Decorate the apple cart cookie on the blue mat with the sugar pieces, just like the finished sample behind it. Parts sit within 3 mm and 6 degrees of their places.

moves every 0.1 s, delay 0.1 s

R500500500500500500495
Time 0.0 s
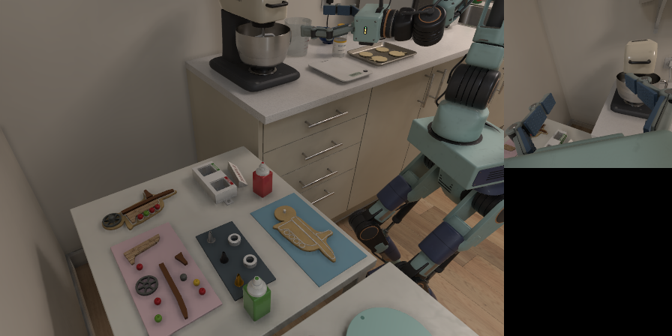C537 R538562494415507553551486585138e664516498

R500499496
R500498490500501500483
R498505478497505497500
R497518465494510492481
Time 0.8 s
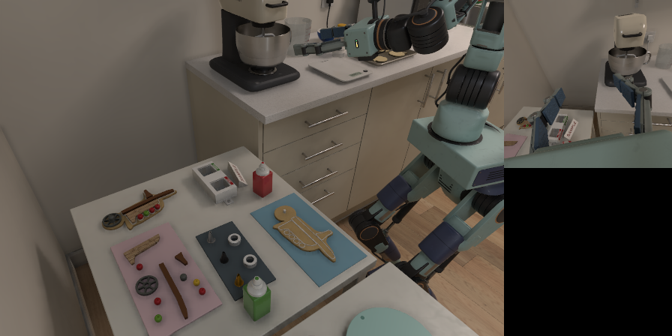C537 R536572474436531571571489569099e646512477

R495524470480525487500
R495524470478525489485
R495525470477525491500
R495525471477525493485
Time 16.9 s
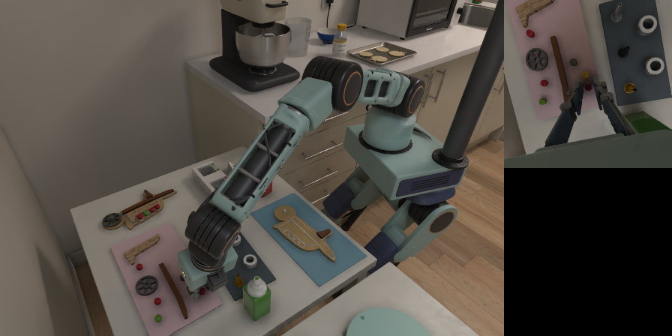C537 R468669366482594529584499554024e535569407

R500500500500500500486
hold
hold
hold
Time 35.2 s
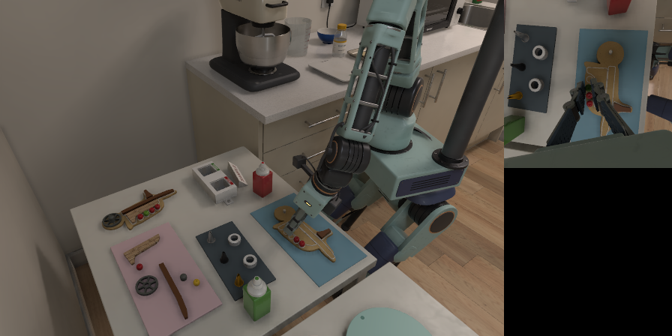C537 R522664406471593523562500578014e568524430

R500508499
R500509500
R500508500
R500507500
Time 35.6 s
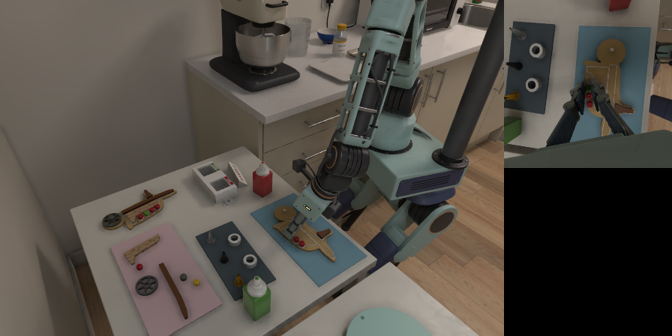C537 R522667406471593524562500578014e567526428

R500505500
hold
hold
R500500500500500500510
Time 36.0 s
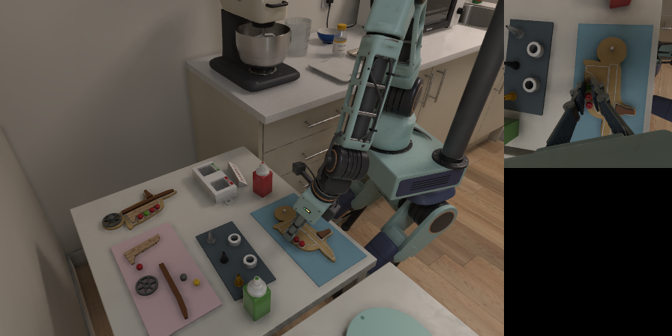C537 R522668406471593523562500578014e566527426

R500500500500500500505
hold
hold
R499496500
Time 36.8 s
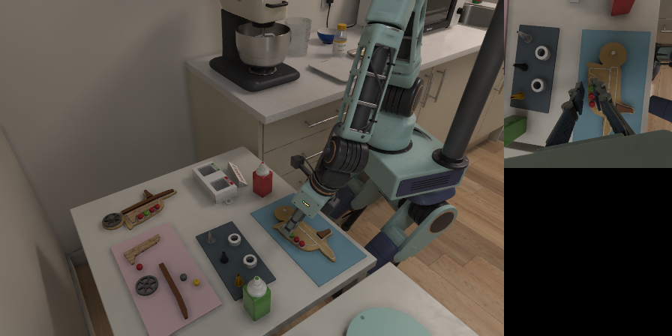C537 R520662406470593523561500579019e568524430

R452481488500491500500
R445488485500488500500
R443493485500486500500
R443496485500485501500
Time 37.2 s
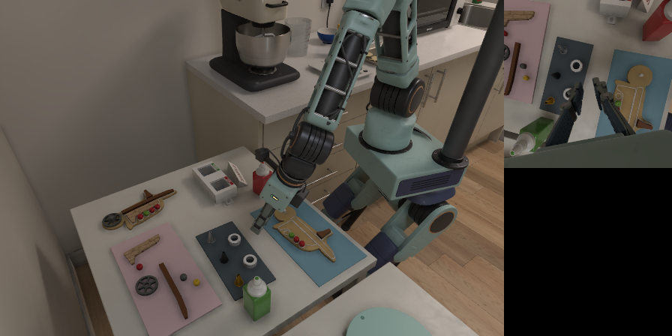C537 R499655400468593519549499587023e562525434

R443498485500484501500
R443500484500484501500
R442501485500484501500
R442502484499484501500e468523500
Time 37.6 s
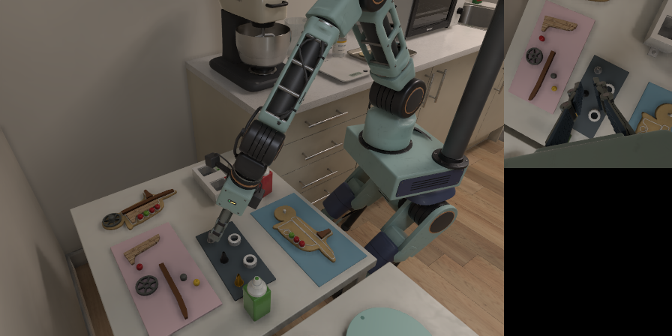C537 R474654395465593511528499596023e549531434

R442504484499484501500
R443506484499485501500
R442508485500486501500
R445512485499488501500
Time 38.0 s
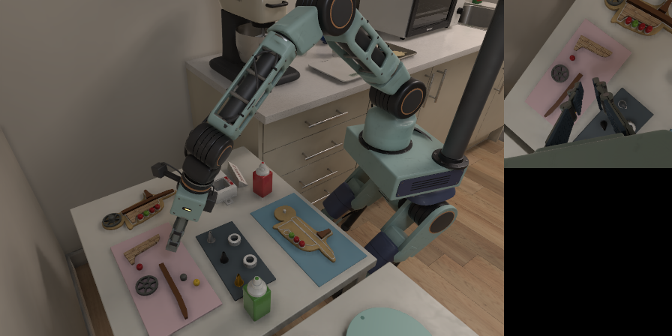C537 R448656389463593503506499600023e534543435

R453515486499491501500
R466516490
R482516493499498501500
R493512496
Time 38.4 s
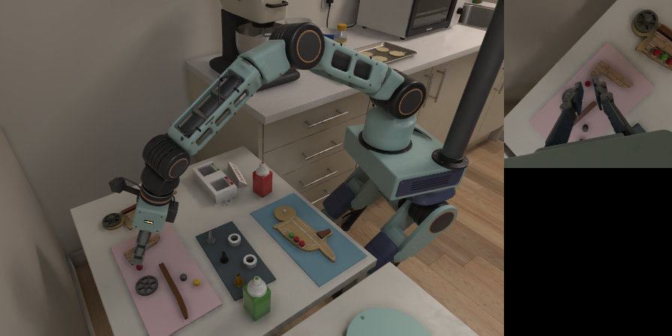C537 R430662385464593499495499600023e521560435

hold
hold
hold
hold
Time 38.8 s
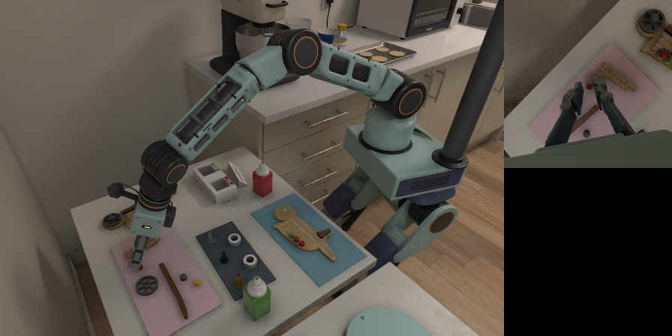C537 R429664384463593498495500600023e519563434

R501505500
R501510500
R500512500
R500510500
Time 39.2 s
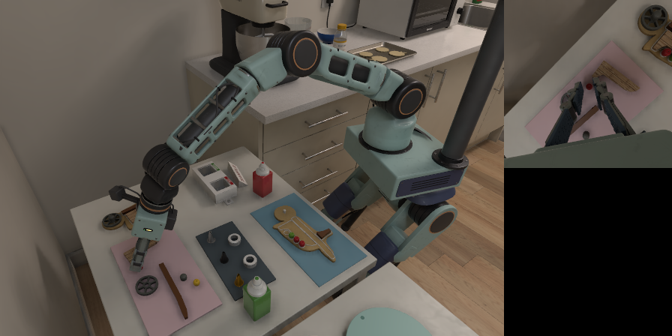C537 R430667384463593498495500600023e519564434

R500507500
R500505500
hold
R500501500
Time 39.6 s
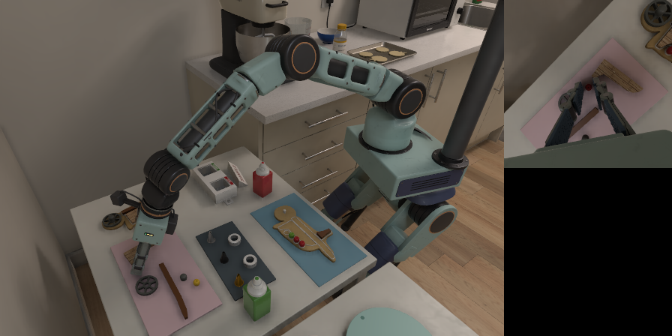C537 R430670384463593498495500600023e519566434

R500500500500500500486
hold
hold
hold
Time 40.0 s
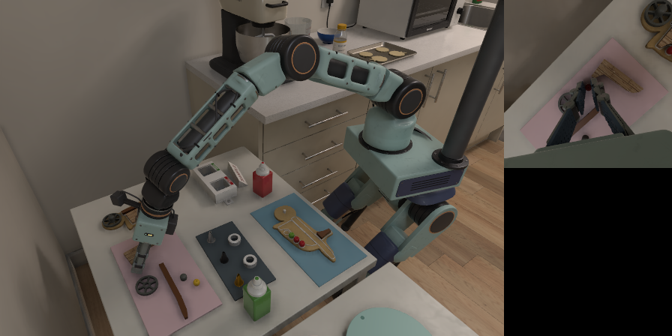C537 R430670384463593498495500600014e519566434

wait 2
R500492500
R503483501
R514475505500501500500
R527472509501504500500
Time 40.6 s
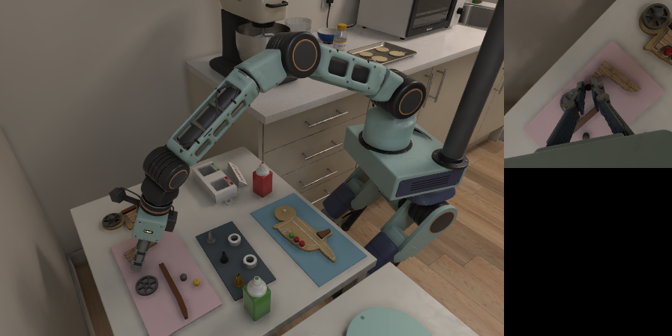C537 R430666384463593498495500600014e519564434

R541475513501508500500
R551481515500511499500
R555487518500514499500
R557491518501515499500
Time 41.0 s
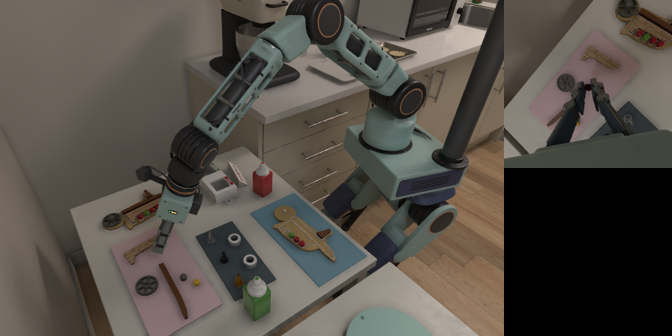C537 R446656389462592501505500600014e531545436

R557495517501516499500
R558496517501516499500
R558498518501516499500
R557499518501516499500
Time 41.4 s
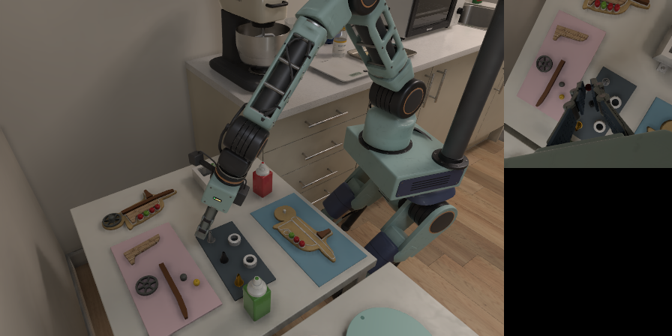C537 R472653396463592510527501596014e548532435

R557501518500516499500
R557503518500516499500
R557507518501516499500
R556511517501515499500
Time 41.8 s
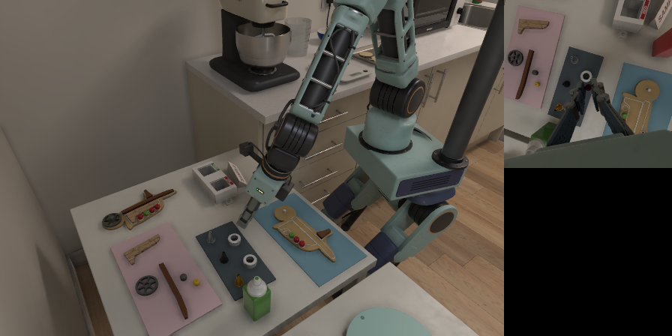C537 R496652403466593518549501587014e561524436

R548516515500510499500
R539521512500506499500
R523521507500504499500
R510517503e499505487
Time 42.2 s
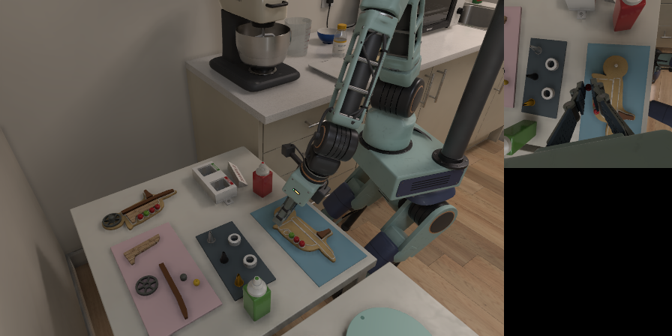C537 R517659409470592523562501579014e568522435

R502509501
hold
R500500500
hold
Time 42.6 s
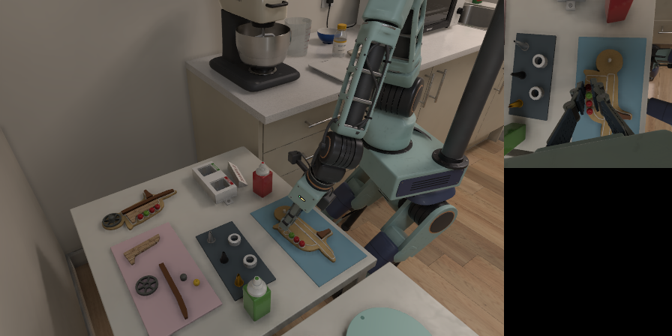C537 R520663410471593524563500577014e568524432

R500501499
R500504499
R500508499
R500510499
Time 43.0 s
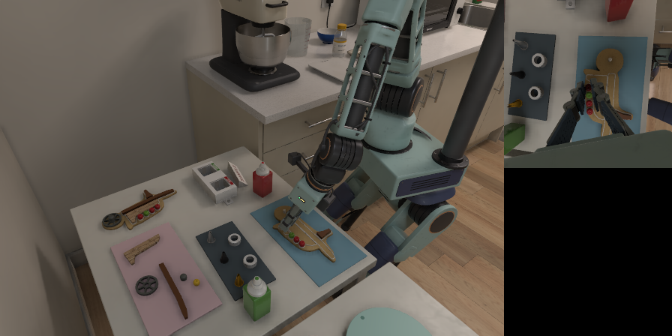C537 R520665410471593524563500577014e567524431

R500509500
R500506500
R500504500500499499500
R500502500
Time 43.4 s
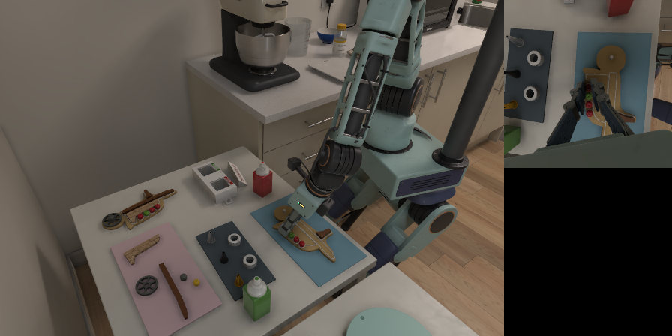C537 R520668410471593524563500578014e566526428

R500501500500500500500
hold
hold
hold
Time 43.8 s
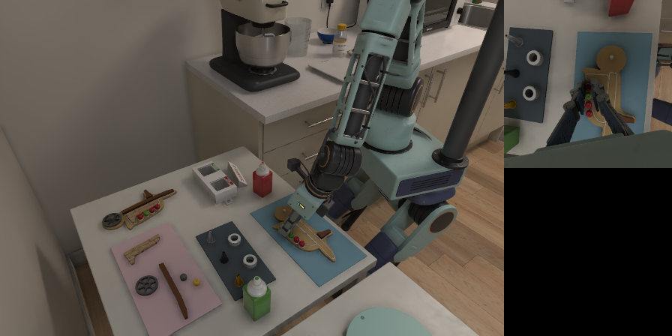C537 R520668410471593524563500578014e566526428

R500500500500500500510
R500500500500500500506
hold
hold
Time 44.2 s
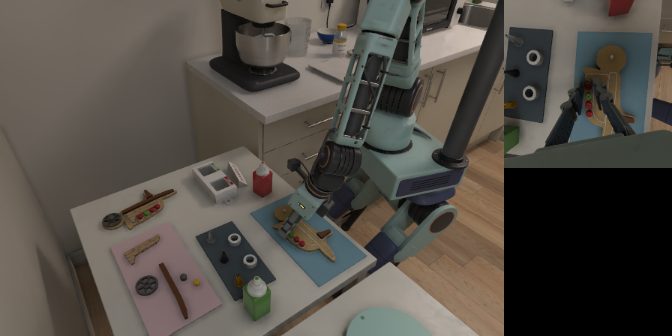C537 R520668410471593524563500578020e566526428

R500499500
R500491500
R496481500500500500508
R482475498
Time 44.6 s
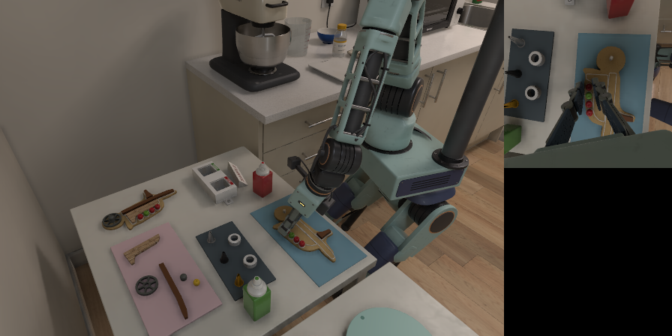C537 R520666410471593524563500578020e566525429

R464474496500501500524
R448480495500503499500
R439487494500504499525
R435494494500504500500
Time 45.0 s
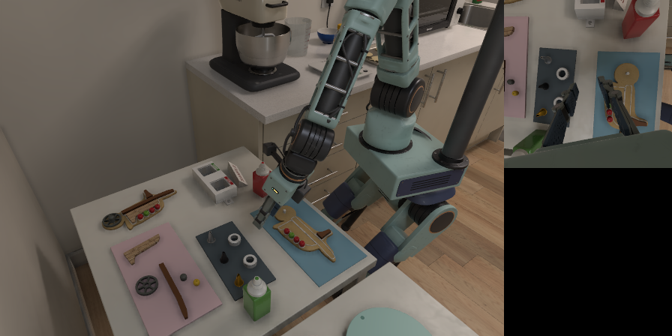C537 R502656408473593524565499576047e563524435

R435497494500504501526
R433500493500505501500
R434502493500504501526
R433504493499504501500
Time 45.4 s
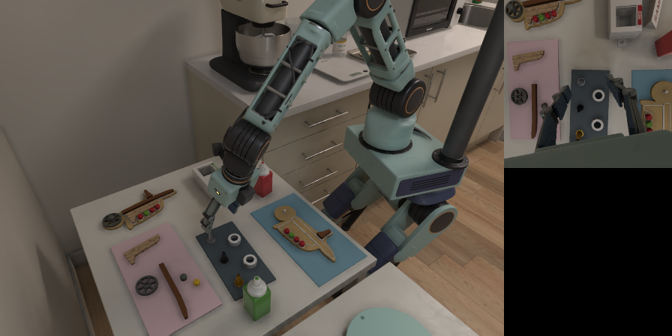C537 R474655406475593526570499571079e547533432

R433505493499504501525
R433508493500504501500
R436510493500504501500
R443513493
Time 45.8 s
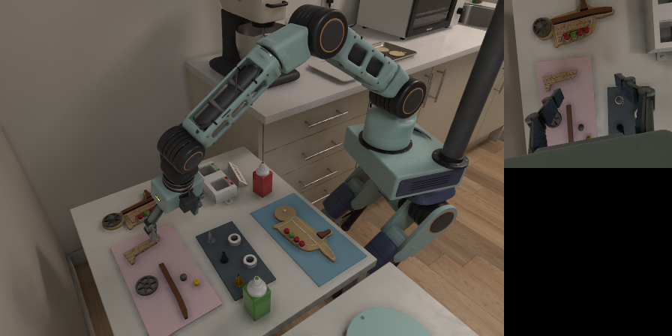C537 R445657404478593528575498567109e530551429

R451515494499501502500
R465517496499501502500
R481517497
R493512497
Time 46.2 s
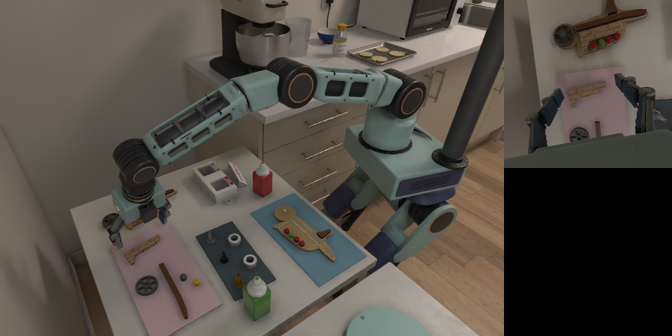C537 R427664403478594527576499565109e517577427

hold
hold
hold
R499505500
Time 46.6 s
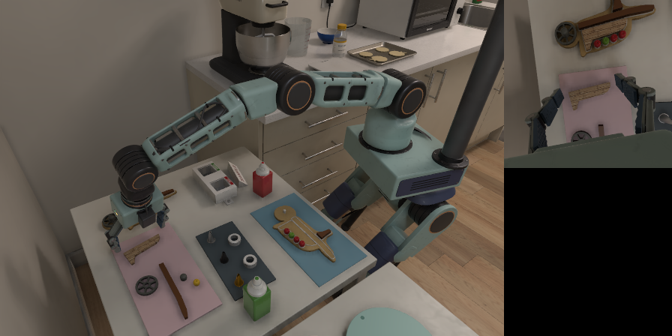C537 R426666403477594527576500565109e516580426

R498509500
R499511500
R499510500
R500507500
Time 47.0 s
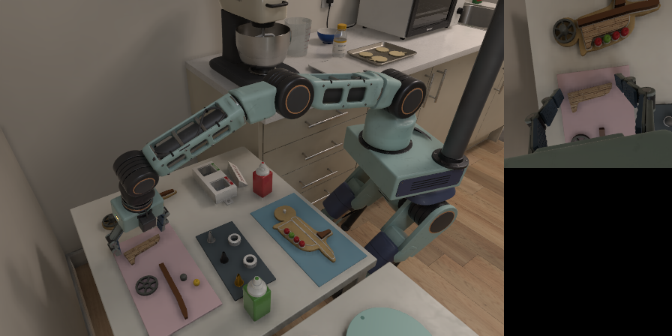C537 R426670403477593527576500565109e516582426

R500505500
hold
hold
R500500500500501500481
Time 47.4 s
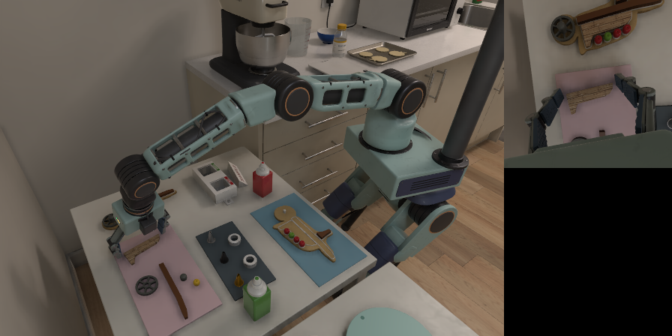C537 R425671403477593527576500565109e516584426

hold
hold
hold
hold
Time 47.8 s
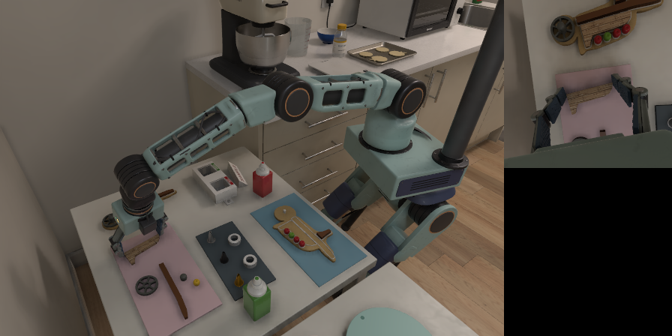C537 R425671403477593527577500564096e516584426

hold
R500501500
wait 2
R500493500
R502483500
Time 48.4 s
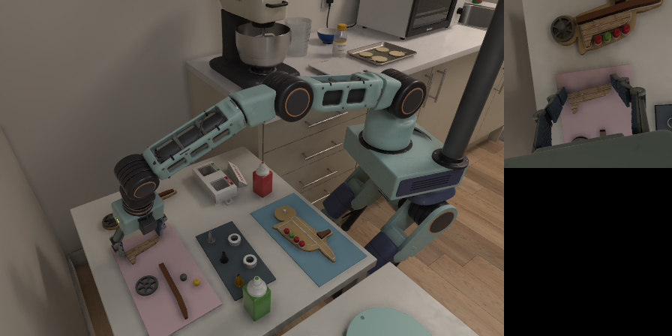C537 R425671403477593527577500564093e516584426

R513471501500503500500
R526466502500507500500
R541470503500514501500
R552478504499522500500
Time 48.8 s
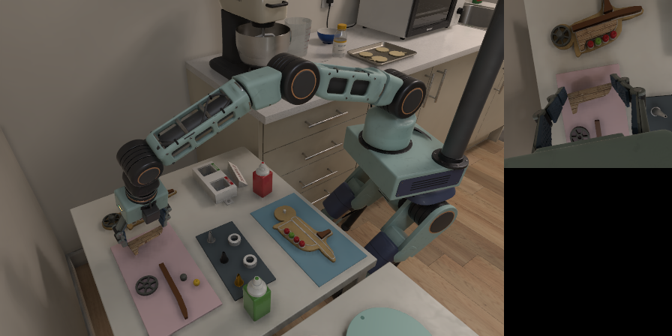C537 R431661403478593528580501561093e520571426

R557485505499527500500
R558489505499531500500
R558493505498532499500
R559496506498533499500
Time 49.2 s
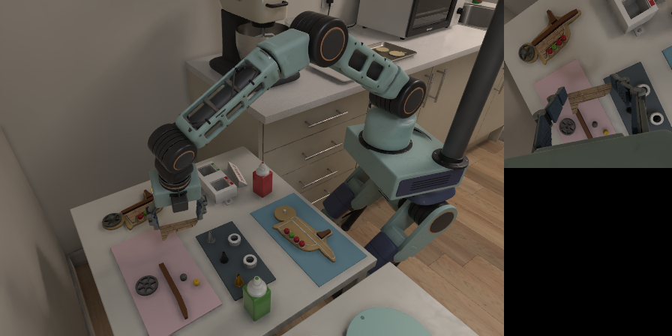C537 R455653404488594533596503527093e531552426

R558498506498532499500
R559499505498532499500
R559500506498532499500e524478504
R559502506497532499500
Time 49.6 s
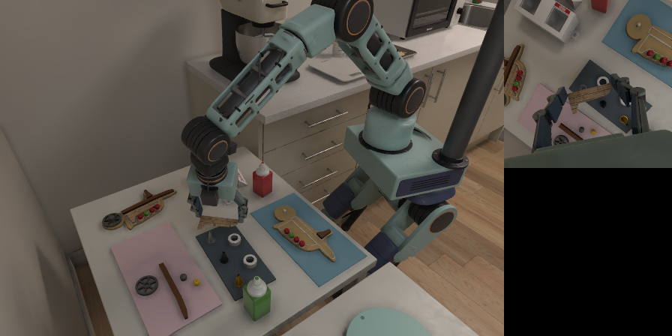C537 R480652406503595531598504479093e541541427

R559504506497532499500
R559505507497532498500
R558508506497530498500
R556512506497526499500
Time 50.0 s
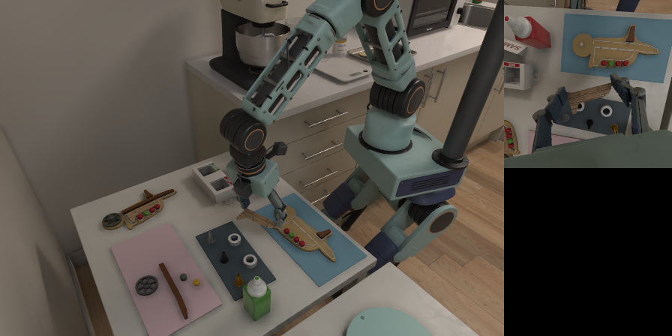C537 R506653408516596522577502436093e552531431

R550517505498519499500
R541520504499511499500
R524520502499505499500
R510516501
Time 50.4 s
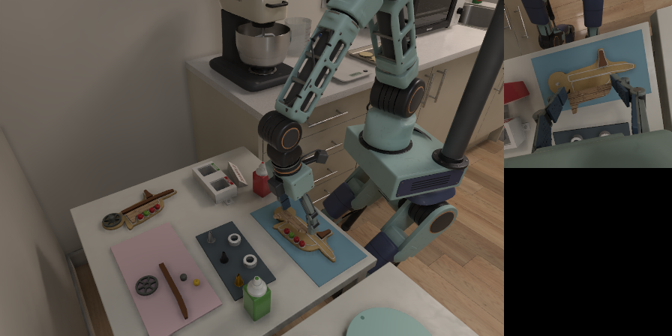C537 R528660410522597514555499416093e559526435

R502509500
hold
R500500500500500500500
hold
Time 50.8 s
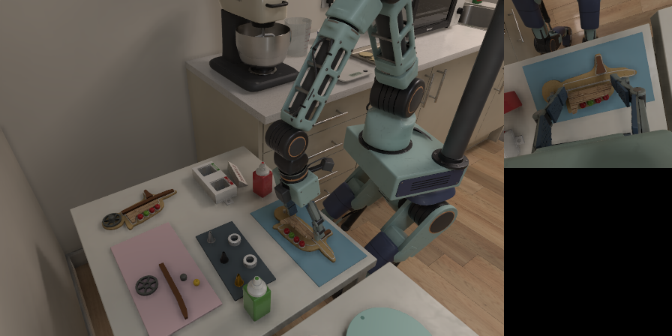C537 R530664410523597513554498416093e558527433

hold
R499504500
R499508500
R500510500
R500509500
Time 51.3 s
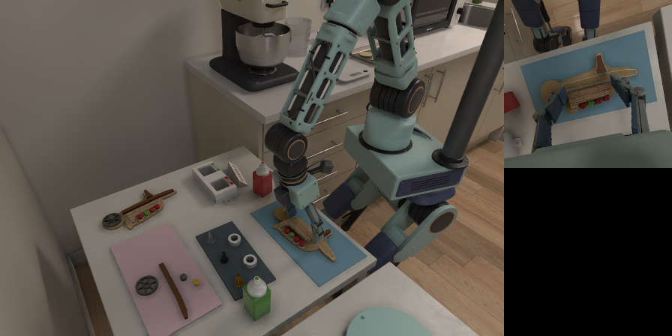C537 R530667410523596513554498416093e557528432

R500507500
R500504500
hold
hold
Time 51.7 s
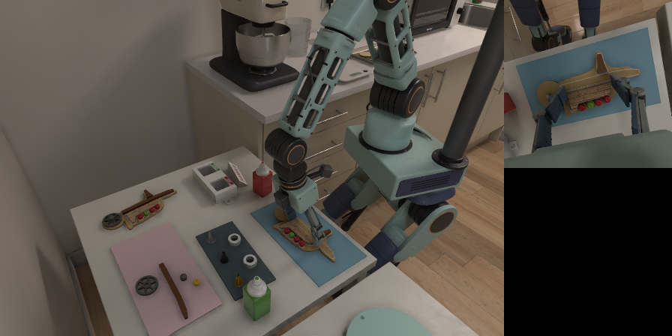C537 R530669410523596513554498416093e555529431

R500500501
R500500502
R500500502
R500500502500500500511
hold
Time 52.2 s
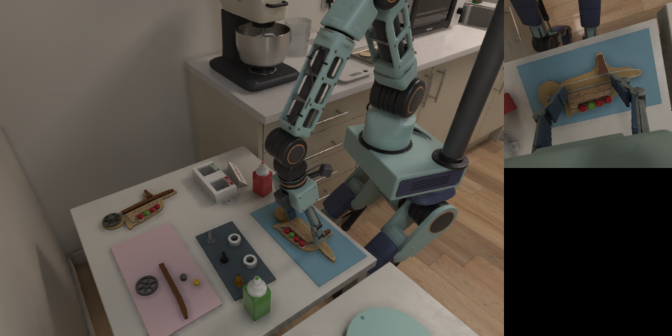C537 R530669411523597513554498416093e555529431

R500500501
hold
R500499500
R500492500
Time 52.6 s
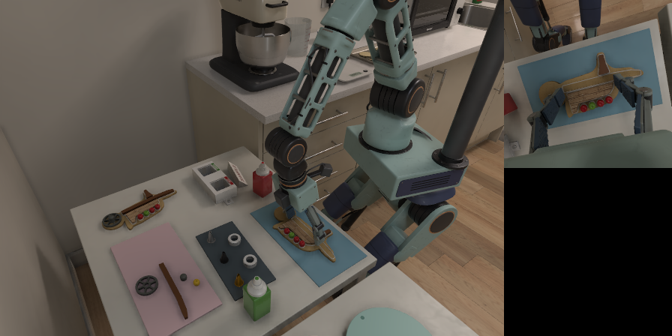C537 R530669411523596513554498416104e555529432

R498483498500501500486
R488475491500505499500
R475473482500510499470
R464479474500518498500
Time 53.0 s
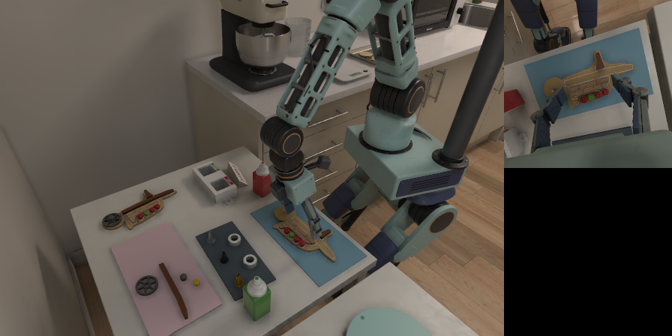C537 R527661409524596511549498413092e557527434

R458486469499526497474
R455492469499531496500
R455495469499534496478
R457498469499534497500
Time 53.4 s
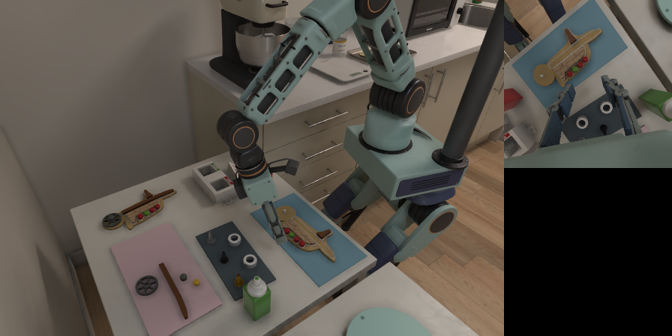C537 R508655396531595500511496401058e549533431

R458499469500533498477
R458500469500533498500
R458502469499533498480e482524488
R457503469499533499500
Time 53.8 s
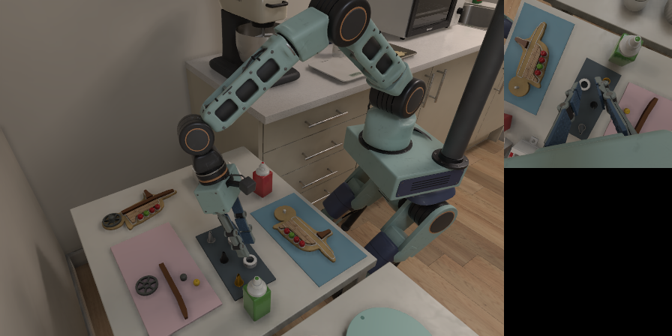C537 R489655383531594484462497408029e539544427

R458504468500533499500
R458506468501534499500
R457508467501533499500
R459512468500525500500
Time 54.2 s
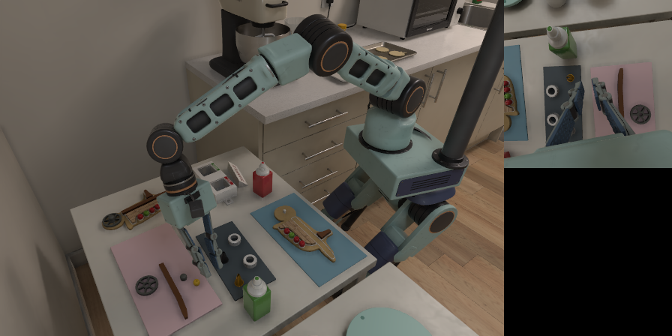C537 R471657370523593472423500437020e531556421

R463515472499517500500
R475517482499509501500
R488515491
R496509497
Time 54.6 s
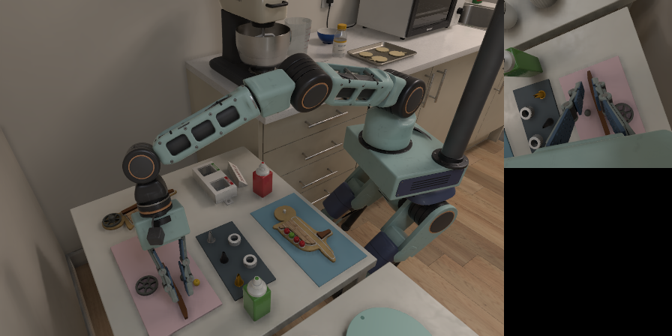C537 R458663361517593468411501454020e523573418

hold
R500500500500501500500
hold
hold
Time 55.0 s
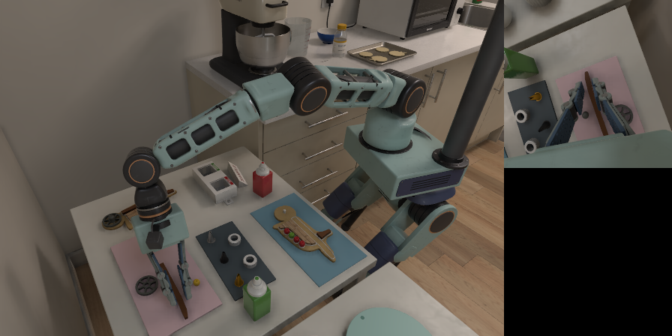C537 R457664360517593468411500455020e523575418

R500505500
R500510500
R500512501
R499510501500500501500
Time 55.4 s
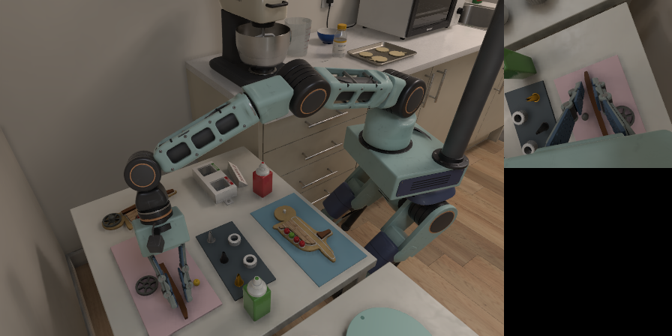C537 R457667360517593468411500455020e523576418

R499506500
R500504500
R500502500
R500501500
